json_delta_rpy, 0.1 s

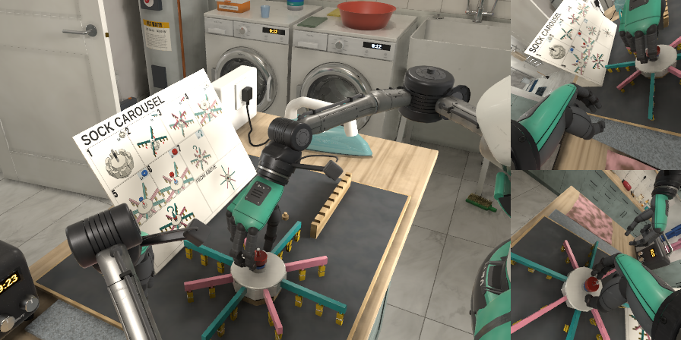R 482 -6 92, 1 -1 -100, 19 98 -1, 40, tips 15 19 124, 24 74 125, 6 74 125, -10 40 66, -21 39 59. L 579 188 132, 0 0 -100, -61 79 0, 24, tips 15 -27 124, 23 -67 125, 6 -66 126, -10 -40 66, -22 -39 60. Base. Camera 201 556 648, 39 -76 -52, -89 -46 0

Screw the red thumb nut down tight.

{"right": {"position": {"x": 0.0, "y": 0.2, "z": -0.6}, "rotation": {"roll": -0.3, "pitch": 0.1, "yaw": 11.8}, "grip": 0.36, "thumb": {"thumb_x": -0.1, "thumb_y": 2.5, "thumb_z": 0.0}, "index": {"index_x": 0.0, "index_y": -2.5, "index_z": 0.0}, "middle": {"middle_x": 0.0, "middle_y": -3.3, "middle_z": 0.0}}}
